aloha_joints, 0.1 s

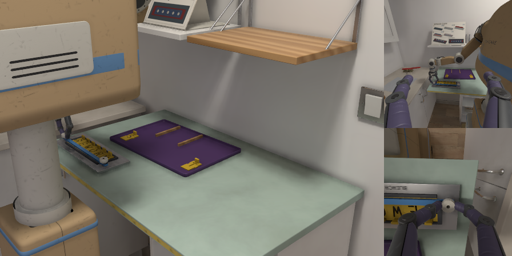R joints 35 2 1 52 -18 -87 17, 475 -277 38, -1 0 -100, 100 -2 -1, 19, tips 0 -18 145, 0 18 146. L joints -13 52 40 131 -66 50 152, 249 233 444, 12 -99 -7, -99 -12 2, 126, tips 0 75 146, 0 -74 147. Torso joints 724. Base. Camera -879 311 614, 70 -61 -37, -66 -75 -1
[-0.231, 0.902, 0.691, 2.287, -1.149, 0.878, 2.655, 1.00, 0.000, 0.075, 0.146, 0.000, -0.074, 0.147, 0.604, 0.033, 0.021, 0.914, -0.314, -1.518, 0.297, 0.15, 0.000, -0.018, 0.145, 0.000, 0.018, 0.146, 0.724, 0.000, 0.000, 0.000]

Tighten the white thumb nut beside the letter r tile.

[-0.231, 0.902, 0.692, 2.287, -1.149, 0.878, 2.655, 1.00, 0.000, 0.075, 0.146, 0.000, -0.074, 0.147, 0.606, 0.028, 0.017, 0.913, -0.276, -1.521, 0.337, 0.03, 0.000, 0.001, 0.137, 0.000, -0.011, 0.132, 0.724, 0.000, 0.000, 0.000]
